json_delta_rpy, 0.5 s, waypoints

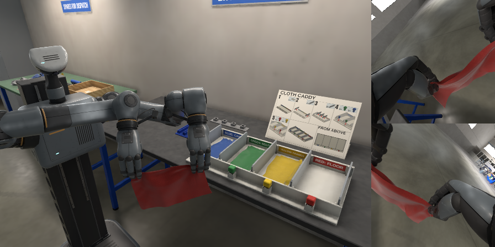R 549 32 272, 0 -1 -100, 79 -61 1, 0, tips 18 43 122, 24 56 125, 6 51 125, -13 48 121. L 665 176 272, 0 0 -100, -79 62 0, 0, tips 17 -39 123, 24 -53 125, 6 -51 123, -13 -48 121. Base. Camera 1109 -281 728, -66 62 -43, 70 71 -4

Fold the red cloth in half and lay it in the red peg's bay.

{"right": {"position": {"x": 1.0, "y": 1.1, "z": -0.7}, "rotation": {"roll": -0.1, "pitch": 0.2, "yaw": 0.4}, "thumb": {"thumb_x": 0.9, "thumb_y": 14.4, "thumb_z": -6.1}, "index": {"index_x": -1.0, "index_y": -10.2, "index_z": -3.8}, "middle": {"middle_x": 0.0, "middle_y": -5.9, "middle_z": -3.4}, "ring": {"ring_x": -0.2, "ring_y": 1.3, "ring_z": 0.0}}, "left": {"position": {"x": 0.7, "y": 1.9, "z": -0.9}, "rotation": {"roll": -0.1, "pitch": 0.1, "yaw": 0.4}, "thumb": {"thumb_x": 2.2, "thumb_y": -16.3, "thumb_z": -6.0}, "index": {"index_x": -1.0, "index_y": 13.8, "index_z": -5.8}, "middle": {"middle_x": 0.0, "middle_y": 3.1, "middle_z": -1.6}, "ring": {"ring_x": -0.2, "ring_y": -0.5, "ring_z": 0.0}}, "base": {"forward": 105.1, "left": 7.7, "turn_left": 8.8}}
